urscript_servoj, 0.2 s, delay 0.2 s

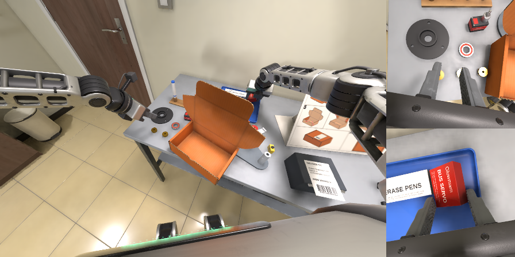R joints 77 38 -101 44 81 -49 41, 640 -418 39, 39 -17 -91, -45 -89 -3, 50. L joints 104 43 -124 109 73 -33 30, 494 109 130, 41 -40 -82, -73 -69 -3, 30. Torso joints 426. Base. Head -8 52. Camera 112 -9 493, 62 -9 -78, -14 -99 0
servoj([1.3499, 0.6689, -1.7554, 0.7714, 1.4091, -0.8570, 0.7195]) # right
rq_move(139) # right
servoj([1.8177, 0.7481, -2.1560, 1.9096, 1.2664, -0.5694, 0.5175]) # left
rq_move(185) # left
set_torso([0.426])
set_base([0.000, 0.000, 0.0000])
set_head([-0.1392, 0.9017])

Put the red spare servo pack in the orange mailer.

servoj([1.3520, 0.6722, -1.7653, 0.7786, 1.3981, -0.8800, 0.7266]) # right
rq_move(231) # right
servoj([1.8182, 0.7441, -2.1553, 1.9059, 1.2716, -0.5706, 0.5150]) # left
